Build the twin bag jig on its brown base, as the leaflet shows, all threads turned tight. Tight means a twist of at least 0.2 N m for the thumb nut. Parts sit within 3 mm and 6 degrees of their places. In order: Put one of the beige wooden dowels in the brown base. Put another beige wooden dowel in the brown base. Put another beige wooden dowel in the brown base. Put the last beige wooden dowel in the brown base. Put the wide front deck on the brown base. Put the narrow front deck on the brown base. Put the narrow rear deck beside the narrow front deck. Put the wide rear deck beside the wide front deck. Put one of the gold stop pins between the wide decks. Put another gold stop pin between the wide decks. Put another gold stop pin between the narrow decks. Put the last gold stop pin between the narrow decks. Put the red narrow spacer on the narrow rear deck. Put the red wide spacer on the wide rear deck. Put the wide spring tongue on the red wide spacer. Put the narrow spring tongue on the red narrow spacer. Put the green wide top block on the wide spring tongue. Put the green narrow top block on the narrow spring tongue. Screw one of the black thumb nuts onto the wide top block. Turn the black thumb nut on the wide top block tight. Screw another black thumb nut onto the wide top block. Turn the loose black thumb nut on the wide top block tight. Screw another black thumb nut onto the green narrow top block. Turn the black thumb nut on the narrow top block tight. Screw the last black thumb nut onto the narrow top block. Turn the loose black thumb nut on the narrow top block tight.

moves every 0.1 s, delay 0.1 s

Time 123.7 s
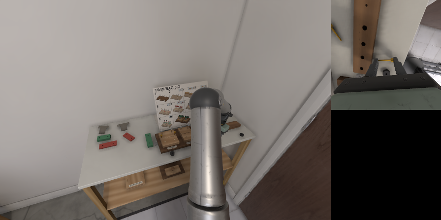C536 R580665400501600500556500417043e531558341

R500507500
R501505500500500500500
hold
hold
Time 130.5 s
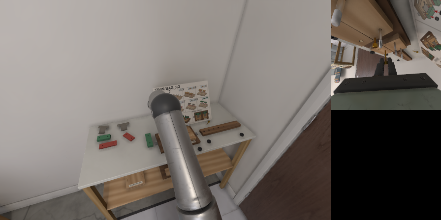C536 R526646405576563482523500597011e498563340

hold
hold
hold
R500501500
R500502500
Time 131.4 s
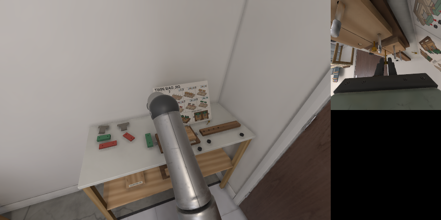C536 R526648405575564483522500598011e498564340

R500505500
R500505500
R500505500
R500505500
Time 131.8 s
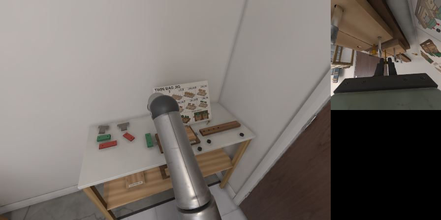C536 R526651405575564483522500598011e498565341

R500505500
R500504500
R500504500
R500505500
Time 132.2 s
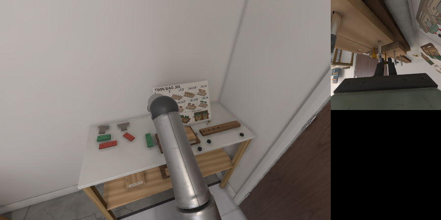C536 R526653405575564483522500598011e498566341

R500505500
R500505500
R500504500
R500503500
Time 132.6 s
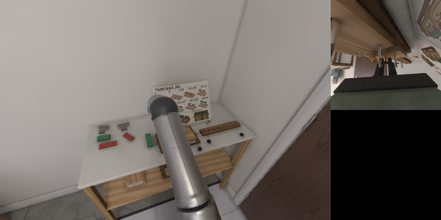C536 R526655405575564483522500598011e498567342

hold
hold
R500500500
hold
hold
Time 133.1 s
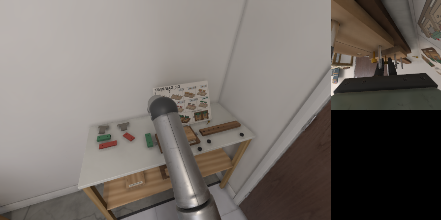C536 R526655405575564483522500598011e498567342

hold
hold
hold
R500500500500500500511
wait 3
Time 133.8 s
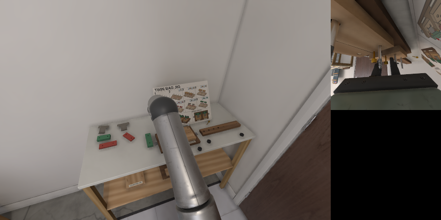C536 R526655405575564483522500598022e498567342

R500497500
R500490500
R501481500
R502475501500501501500
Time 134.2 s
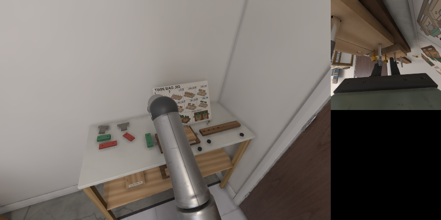C536 R526652405575564483522500598022e498564341

R510477503501503505500
R522486505503505509500
R531494508504507512500
R534499511504508514500
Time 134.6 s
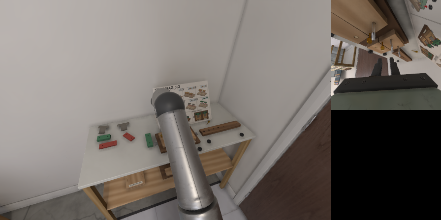C536 R533644407568571481528499596022e507559339

R535500513505508516530
R534500514506508516500
R533500517506508515500
R533500520507508515500
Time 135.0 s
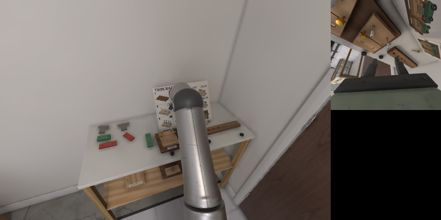C536 R548643413546586480540500592052e522559341

R533501521508509515500
R533502523508509514500
R533506526508508514500
R533510528509508514500
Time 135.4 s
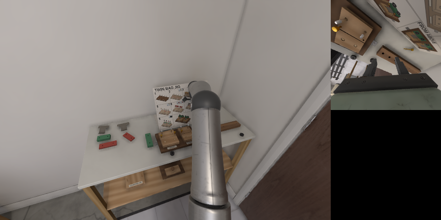C536 R563644423524596486552500586052e538565345

R532517529509508513500
R530525528508507512500
R524529523507506509500
R516527515505504506500
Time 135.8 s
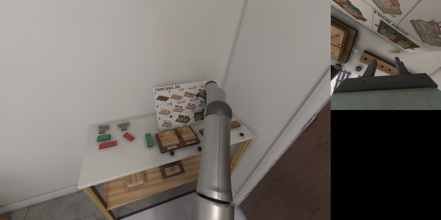C536 R577653435504600497561501579052e552582351

R507519508503502503500
R503509503
hold
hold
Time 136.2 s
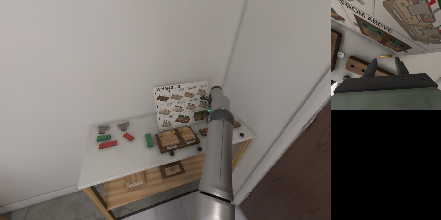C536 R580659438499600500564500577052e555587352

hold
R500505500
R500511500
R500516500
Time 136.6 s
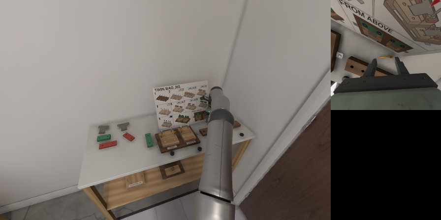C536 R580662438500600500564500577052e555587352

R500518500
R500514500
R500507500
R500503500
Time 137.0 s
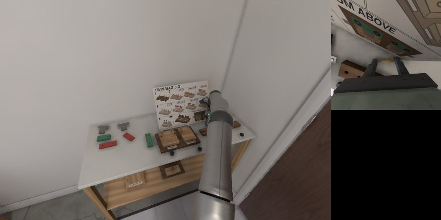C536 R580667438500600500564500577052e555590353

hold
hold
R500501500500500500481
hold
hold
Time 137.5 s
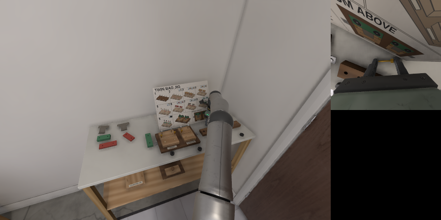C536 R580667438500600500564500577043e555590353

hold
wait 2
R500493499500501500500
R500485497500504500500
R500479491500512500500
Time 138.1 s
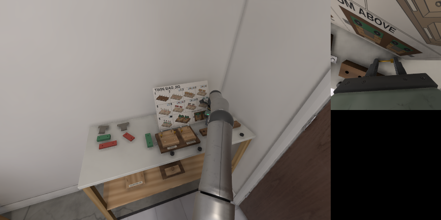C536 R580663437500600501568500574043e555587352

R501480485500521500500
R500486481500526500500
R500494480500529500500
R500499479499530500500
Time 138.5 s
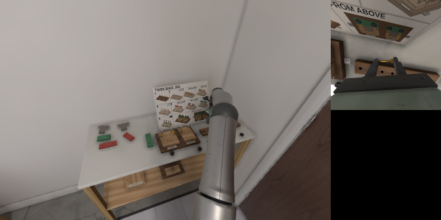C536 R580659429500600501589500545043e552574347

R500500478499530500500
R500500479500529500500
R501499479500529500500
R500500478500530500500
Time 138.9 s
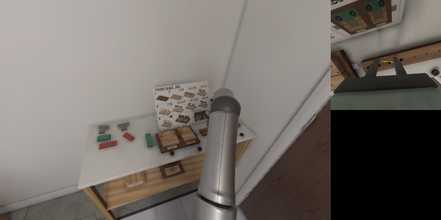C536 R580658420500600501600500501043e549564342

R500500478500530500500
R500500479500529500500
R500500479500529500500
R500500479500530500500
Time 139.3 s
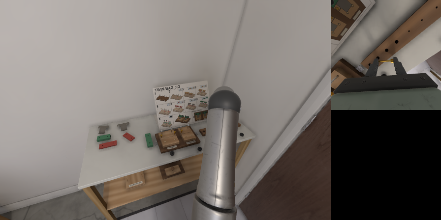C536 R580659410501600501590500456043e545557338

R500501479499530500500
R501505480499527500500
R500511482500524500500
R501515489500516500500
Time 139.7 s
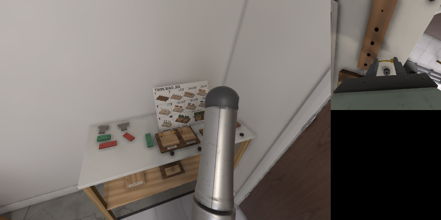C536 R580661401501600500563500422043e541554336

R500517495500507500500
R500514498
R500508500
R500505500
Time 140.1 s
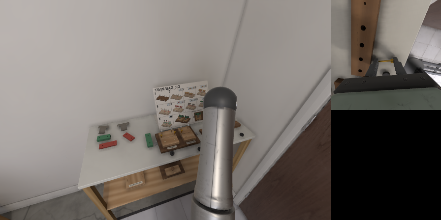C536 R580667400501600500558500419043e541556337

R500503500
hold
hold
R500501500500500500511
hold
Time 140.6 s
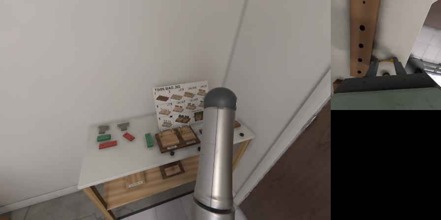C536 R580667400501600500558500419048e541556338

hold
hold
R500497500
R500491500
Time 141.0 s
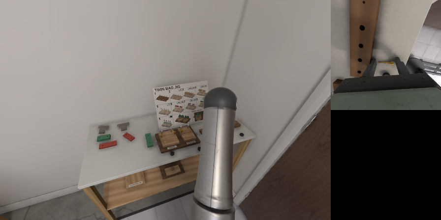C536 R580667400501600500558500419054e541556337

R502485500500498499500
R507481500502495498500
R515484500504488496500
R523492500506481494500
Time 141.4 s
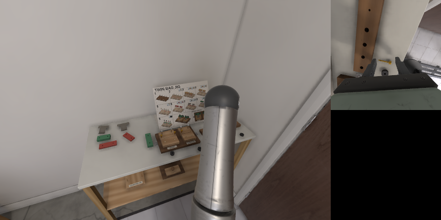C536 R584660400504600504566500425054e541552334

R525497503509476493500
R523498505510474492500
R519498506511475493474
R514499507512475495500
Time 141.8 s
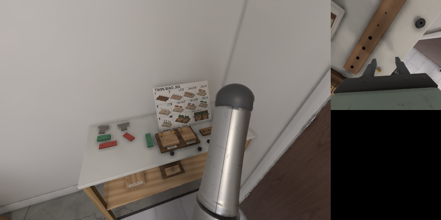C536 R595659402510597524591501459030e549548328

R510498507512474496500
R504499507513474497500
R498500506513474498500
R494498503513474500500
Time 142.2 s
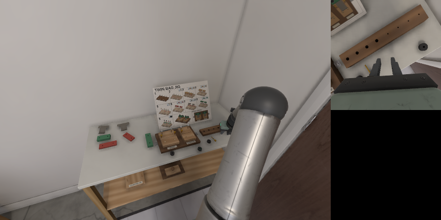C536 R596659405502591542600500494028e564547318

R489498500513474501500
R486499497513474503500
R482499494512474504500
R479499489512474505500
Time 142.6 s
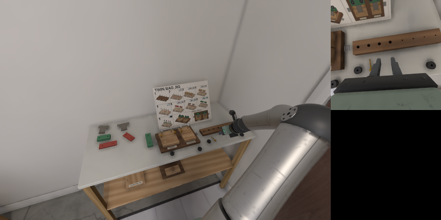C536 R590658403480581555594500533028e585553303

R479498487511477506500
R483498487508482505500
R488499491505489504500
R495500496502495502500
